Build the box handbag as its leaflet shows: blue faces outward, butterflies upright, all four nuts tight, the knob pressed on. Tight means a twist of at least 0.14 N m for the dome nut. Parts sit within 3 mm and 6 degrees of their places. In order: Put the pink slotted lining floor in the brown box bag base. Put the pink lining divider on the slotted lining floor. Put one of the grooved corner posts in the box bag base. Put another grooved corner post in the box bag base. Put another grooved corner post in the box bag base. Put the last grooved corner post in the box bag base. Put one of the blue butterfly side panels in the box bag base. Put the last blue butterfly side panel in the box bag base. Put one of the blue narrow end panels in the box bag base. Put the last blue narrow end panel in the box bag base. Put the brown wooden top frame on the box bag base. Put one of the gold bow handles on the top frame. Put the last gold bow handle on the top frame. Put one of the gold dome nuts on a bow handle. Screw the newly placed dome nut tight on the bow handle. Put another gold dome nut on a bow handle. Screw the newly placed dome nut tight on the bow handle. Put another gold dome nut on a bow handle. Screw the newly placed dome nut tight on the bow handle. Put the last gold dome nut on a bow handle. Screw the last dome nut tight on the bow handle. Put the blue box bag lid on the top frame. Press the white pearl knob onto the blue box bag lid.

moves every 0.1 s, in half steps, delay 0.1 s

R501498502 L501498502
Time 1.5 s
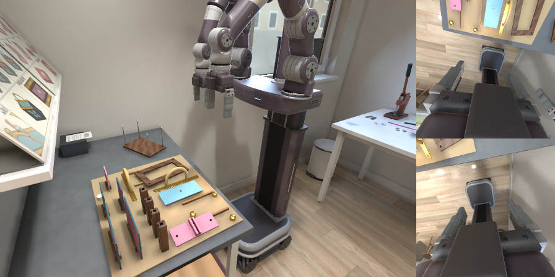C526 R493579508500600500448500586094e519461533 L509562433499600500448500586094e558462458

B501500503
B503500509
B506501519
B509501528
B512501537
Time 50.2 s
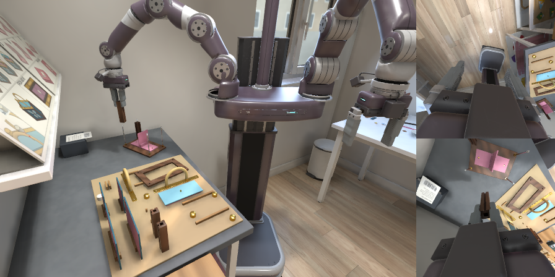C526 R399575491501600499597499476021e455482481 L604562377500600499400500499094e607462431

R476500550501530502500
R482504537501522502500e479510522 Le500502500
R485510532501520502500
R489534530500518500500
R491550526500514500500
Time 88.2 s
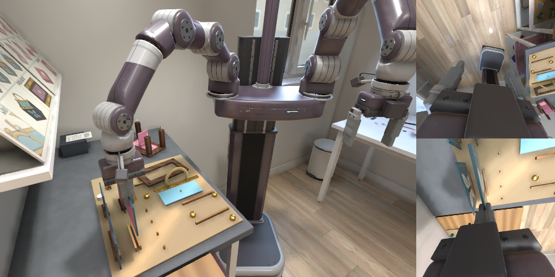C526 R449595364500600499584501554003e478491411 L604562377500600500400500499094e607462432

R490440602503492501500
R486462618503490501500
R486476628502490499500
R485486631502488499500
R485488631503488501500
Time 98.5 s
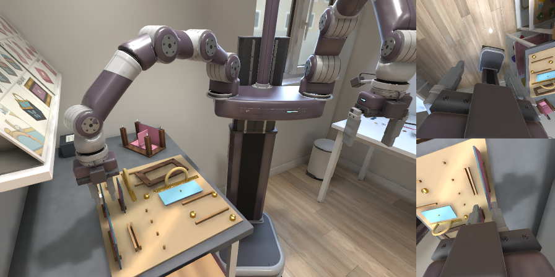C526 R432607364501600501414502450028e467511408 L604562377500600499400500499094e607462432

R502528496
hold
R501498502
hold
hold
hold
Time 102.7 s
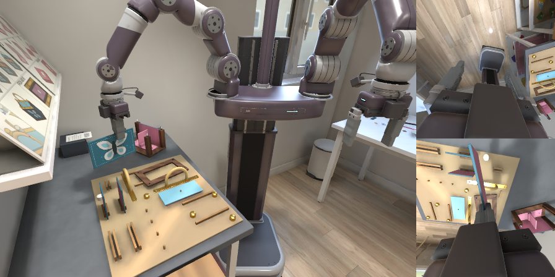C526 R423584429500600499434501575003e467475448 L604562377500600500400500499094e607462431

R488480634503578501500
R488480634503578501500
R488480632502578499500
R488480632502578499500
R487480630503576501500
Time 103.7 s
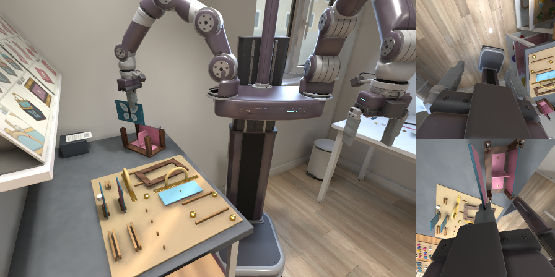C526 R416581488501600500549500587003e464474478 L604562377500600499400500499094e607462431

R501552519
R503540508
R502520503
R503506501
R503498501500502500500
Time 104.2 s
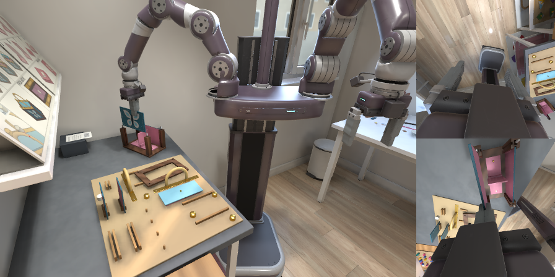C526 R416590491500600500553500585003e460479481 L604562377500600499400500499094e607462431

R502498499
hold
hold
hold
hold
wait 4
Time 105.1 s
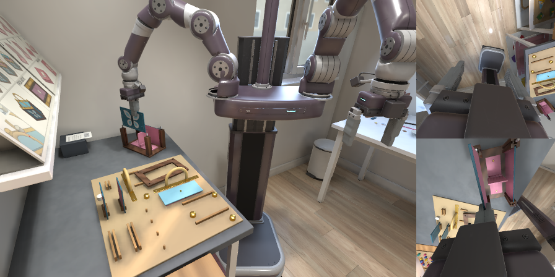C526 R416590491500600500554500584003e460479481 L604562377500600499400500499094e607462431

hold
R503500501
R503504501
R503508501500498500500
R502510499
R502510499
R503510501
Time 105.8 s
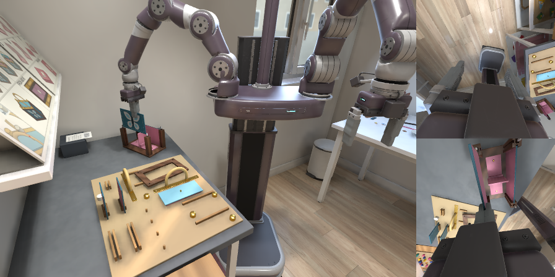C526 R416592491500600500553500585003e459481481 L604562377500600499400500499094e607462431

R503508501
R503508501
R502508499
R501508502
R501506502
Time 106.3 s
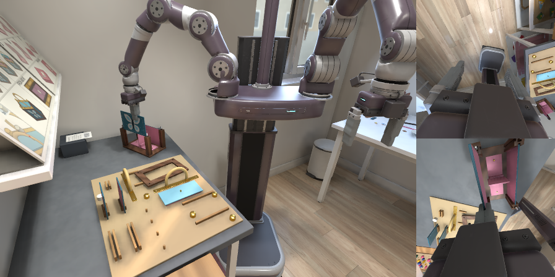C526 R416595491500600500553500585003e458482481 L604562377500600499400500499094e607462431

hold
hold
hold
R503516501
R502534499
R502544499
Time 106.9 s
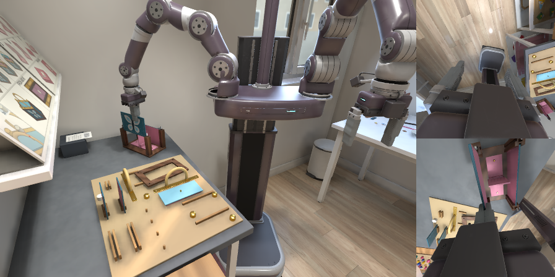C526 R416598491501600500553500585003e456485481 L604562377500600499400500499094e607462431

R503546501
R503546501
R501544502499502503500
R503544501
R503542501
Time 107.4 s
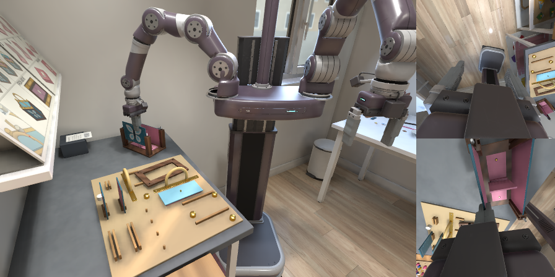C526 R416611491500600500554500584003e451495483 L604562377500600499400500499094e607462431

R500532500
R502520499
R502512499
R503510501
hold
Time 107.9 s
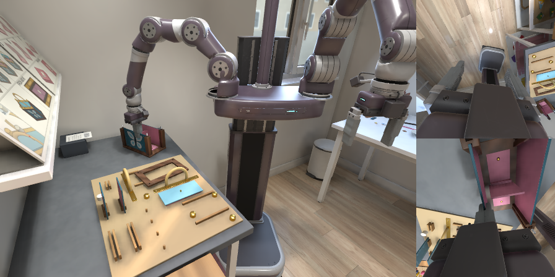C526 R416619491500600500554500584003e449500483 L604562377500600499400500499094e607462431

R501500502
hold
hold
R503498501500500500513
hold
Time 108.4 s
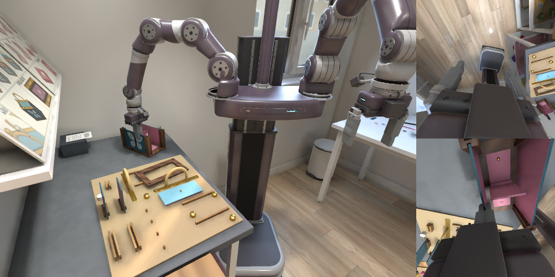C526 R416619491500600500554500584014e449500483 L604562377500600499400500499094e607462431

hold
hold
R502494499
R502472499
R502446499
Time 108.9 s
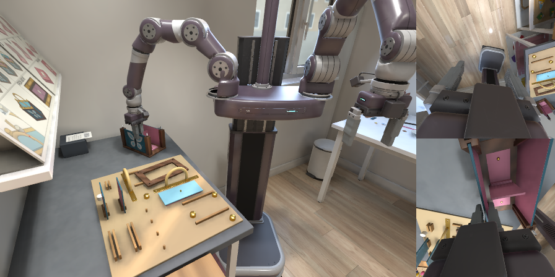C526 R416617491500600500554500584016e449498483 L604562377500600499400500499094e607462431

R503430491
R506430477500504500500
R506446455500506500500
R508464434500508500503
R512480407500512500500
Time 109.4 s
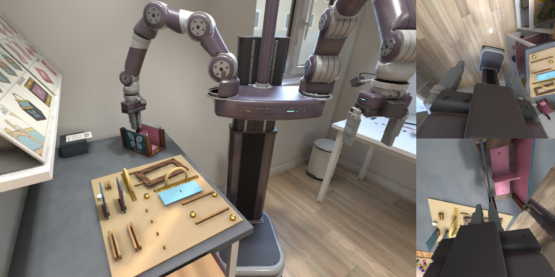C526 R417602482499600500557500582019e455486476 L604562377500600499400500499094e607462431

R515492388499516498500
R516496378499518498500
R516496375499518498504
R518494374497518499500
R518494374498518501500
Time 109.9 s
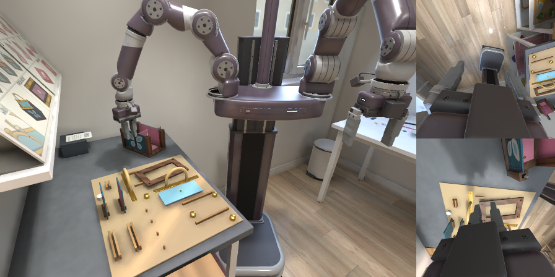C526 R421601450500600501569499572023e457484457 L604562377500600499400500499094e607462431

R515494373498516501500
R515496373497516499503
R515496373497518499500
R515498376497518499500
R514502386497516499500
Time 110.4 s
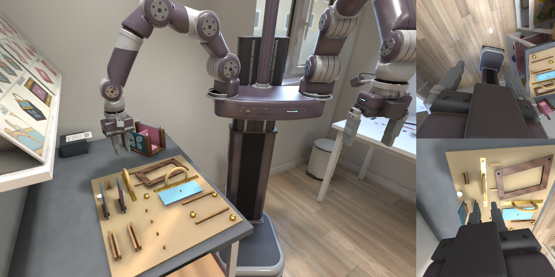C526 R425600416500600501580499560026e461487437 L604562377500600499400500499094e607462431

R513508402497514499500
R511526424498510501500
R508542448498508501503
R504550471
R502546489
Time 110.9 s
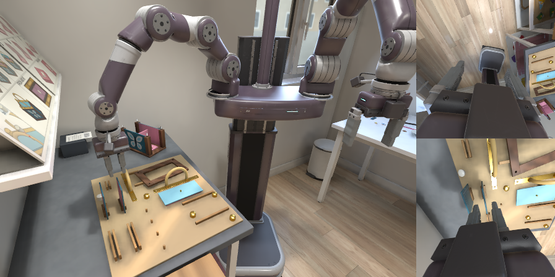C526 R427608398500600501585499553029e461496425 L604562377500600499400500499094e607462432

R503528498
R503508501
hold
hold
hold
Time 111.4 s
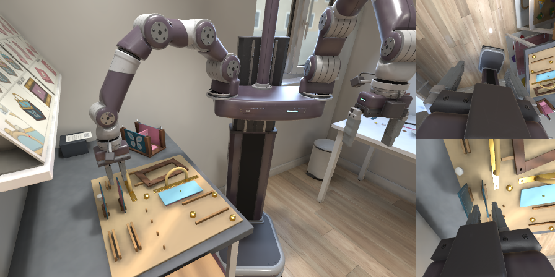C526 R427612397500600501585500553029e461499424 L604562377500600499400500499094e607462432

hold
hold
hold
R501498504
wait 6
R500518500
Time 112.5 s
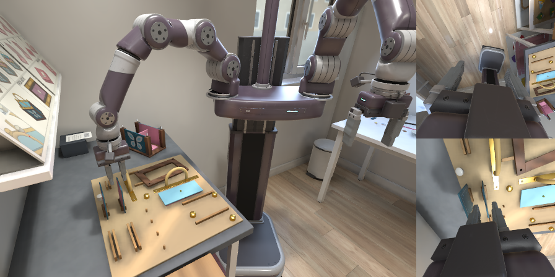C526 R427612398500600501585500553029e460499424 L604562377500600499400500499094e607462431

R497540499499502498500
R497542499
R500530500
R501514502
hold
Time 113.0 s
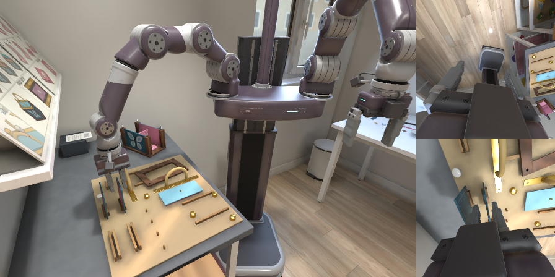C526 R426621397501600501585499552029e458507423 L604562377500600499400500499094e607462431

hold
R503496501498500501471
hold
hold
hold
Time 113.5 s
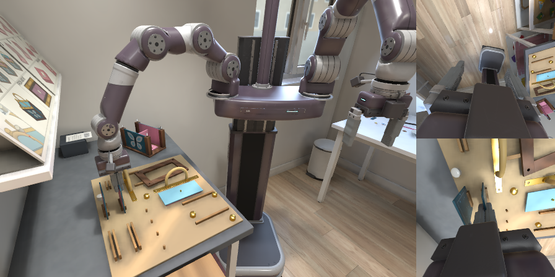C526 R426621397501600500585500552003e458507423 L604562377500600499400500499094e607462431

hold
hold
R501470502
R501440504
R501418512500496500500
R499410520500492500500
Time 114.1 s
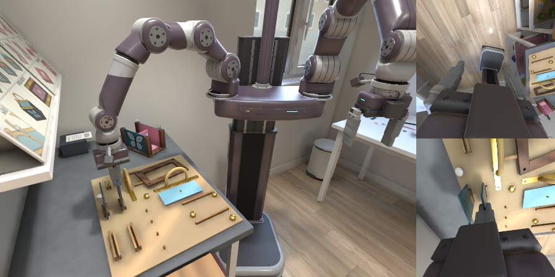C526 R426611398500600499585500553002e460498425 L604562377500600500400500499094e607462431

R493418539502482499500
R489436561503472501500
R482454587503460501500
R477464608502448499500
R474466622502442499500
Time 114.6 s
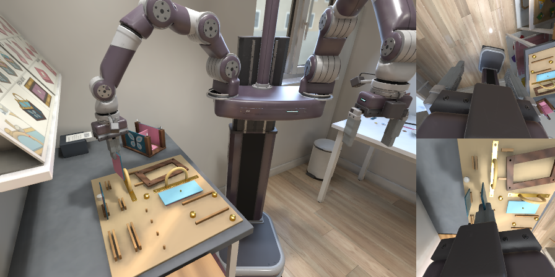C526 R421595416500600500565500576002e462484438 L604562377500600500400500499094e607462431

R474468625502442499500
R475468626503440501500
R475470626503440501500
R473468627503440501500
R473468627502440499500
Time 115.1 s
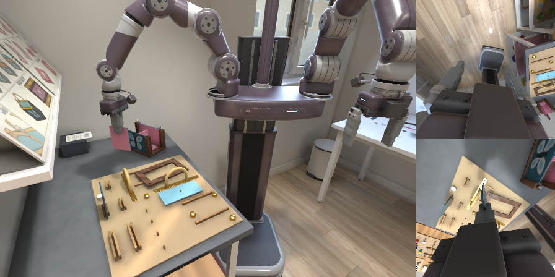C526 R414587448500600499516501599002e461478457 L604562377500600500400500499094e607462431

R475470626502440499500
R474470625501440502500
R472470626501440502500
R473468627503440501500
R473468627503440501500
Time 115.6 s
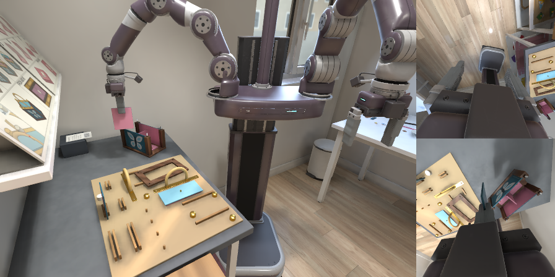C526 R406579480500600498461502592002e460477475 L604562377500600499400500499094e607462431

R474470625503440501500
R475478619503442501500
R476488611503446501500
R482510590503456501500
R487532569503468501500
